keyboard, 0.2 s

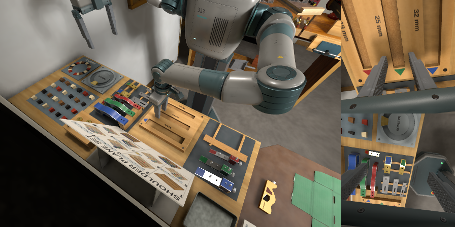R -283 362 660, 0 100 0, 53 0 85, 128. L -28 613 447, -6 100 4, -53 0 -85, 45. Base. Camera 649, 3 81 58, 100 -3 0

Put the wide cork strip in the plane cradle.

L> d11 r9 s6
